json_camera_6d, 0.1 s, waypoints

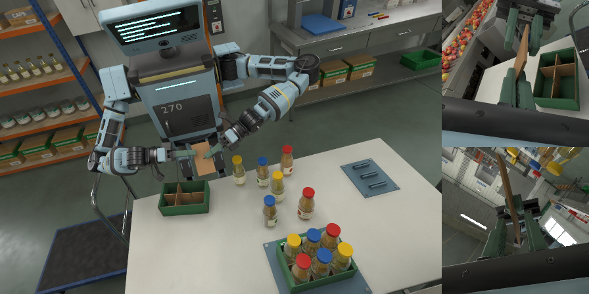R -102 22 875, 100 -8 4, -3 4 100, 28. L -48 30 876, -78 63 -5, -3 4 100, 2. Base. Camera 878, -15 -72 -68
{"right": {"position": [-0.102, 0.022, 0.875], "rotation": [0.077, 0.996, -0.041, -0.034, 0.044, 0.998], "gripper": 0.028}, "left": {"position": [-0.048, 0.030, 0.876], "rotation": [-0.628, -0.778, 0.013, -0.033, 0.043, 0.999], "gripper": 0.002}, "base": [0.000, 0.000, 0.000]}

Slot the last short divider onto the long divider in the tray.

{"right": {"position": [-0.091, 0.021, 0.875], "rotation": [0.076, 0.996, -0.041, -0.035, 0.044, 0.998], "gripper": 0.028}, "left": {"position": [-0.048, 0.031, 0.876], "rotation": [-0.628, -0.778, 0.013, -0.033, 0.043, 0.999], "gripper": 0.000}, "base": [0.000, 0.000, 0.000]}
